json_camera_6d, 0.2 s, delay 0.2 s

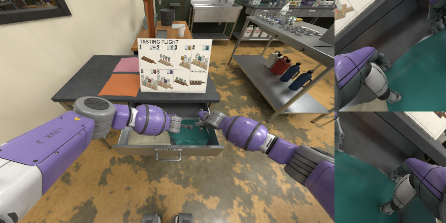R 203 80 716, 0 63 78, -1 -78 63, 67, tips 15 6 124, 21 88 126, 4 88 125, -13 89 121. L 36 96 702, 0 63 77, 5 77 -63, 66, tips 15 -6 124, 21 -87 125, 4 -87 125, -12 -89 122. Base. Head 0 50. Camera 1331, 0 -64 -77
{"right": {"position": [0.203, 0.080, 0.716], "rotation": [-1.000, 0.008, -0.010, -0.012, -0.778, 0.629], "gripper": 0.067, "thumb": [0.015, 0.006, 0.124], "index": [0.021, 0.088, 0.126], "middle": [0.004, 0.088, 0.125], "ring": [-0.013, 0.089, 0.121]}, "left": {"position": [0.036, 0.096, 0.702], "rotation": [0.999, -0.038, 0.028, 0.047, 0.772, -0.633], "gripper": 0.066, "thumb": [0.015, -0.006, 0.124], "index": [0.021, -0.087, 0.125], "middle": [0.004, -0.087, 0.125], "ring": [-0.012, -0.089, 0.122]}, "base": [0.000, 0.000, 0.000], "head": [-0.001, 0.871]}

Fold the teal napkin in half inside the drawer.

{"right": {"position": [0.203, 0.081, 0.718], "rotation": [-1.000, 0.008, -0.010, -0.012, -0.778, 0.629], "gripper": 0.065, "thumb": [0.015, 0.009, 0.124], "index": [0.021, 0.086, 0.125], "middle": [0.004, 0.085, 0.125], "ring": [-0.013, 0.086, 0.121]}, "left": {"position": [0.036, 0.097, 0.704], "rotation": [0.999, -0.038, 0.028, 0.047, 0.773, -0.633], "gripper": 0.065, "thumb": [0.015, -0.008, 0.124], "index": [0.021, -0.084, 0.125], "middle": [0.004, -0.085, 0.125], "ring": [-0.012, -0.086, 0.122]}, "base": [0.000, 0.000, 0.000], "head": [-0.002, 0.871]}
